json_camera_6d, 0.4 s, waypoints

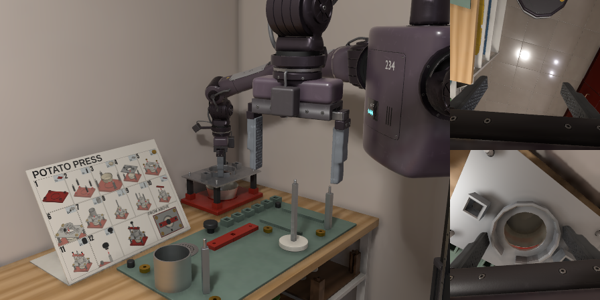R -11 63 1660, 1 96 26, 6 -26 96, 110. L 96 23 650, 1 97 26, 84 13 -53, 110. Base. Camera 615, -1 -97 -26
{"right": {"position": [-0.011, 0.063, 1.660], "rotation": [-0.998, -0.006, 0.058, 0.058, -0.263, 0.963], "gripper": 0.110}, "left": {"position": [0.096, 0.023, 0.650], "rotation": [0.545, -0.222, 0.808, 0.838, 0.133, -0.528], "gripper": 0.110}, "base": [0.000, 0.000, 0.000]}

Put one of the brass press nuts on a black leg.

{"right": {"position": [0.005, 0.046, 1.622], "rotation": [-0.988, -0.002, 0.155, 0.151, -0.232, 0.961], "gripper": 0.085}, "left": {"position": [0.096, 0.022, 0.650], "rotation": [0.545, -0.224, 0.808, 0.838, 0.129, -0.529], "gripper": 0.110}, "base": [0.000, 0.000, 0.000]}
